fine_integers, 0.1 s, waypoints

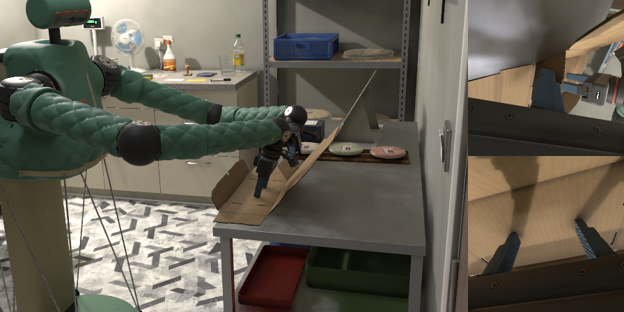R 792 -19 17, -28 0 -96, 1 -100 0, 80. L 859 155 59, 8 -79 -61, 1 -62 79, 0. Base. Camera 1244 -1704 666, -29 91 -29, 95 29 -4
79166,-1936,1692,31094,154,-4374,7984,85874,15517,5869,22324,536,813,0,0,0,0

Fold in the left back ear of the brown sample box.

78997,-1944,764,31060,250,-4410,8008,84898,12956,6979,22221,1152,2053,0,0,0,2
